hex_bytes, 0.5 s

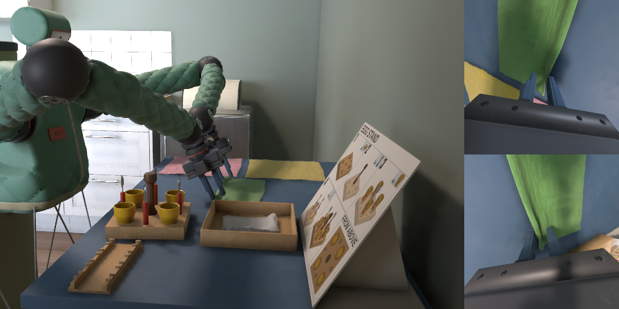R -37 394 1241, 43 90 -4, 90 -43 -10, 22. L -15 394 1438, 42 91 -4, -90 42 9, 22. Base. Camera 419, 0 22 98, 100 -2 0

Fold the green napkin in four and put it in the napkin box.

7FE79865E800800800BEC7FE8766468057EB80CBDD800800800
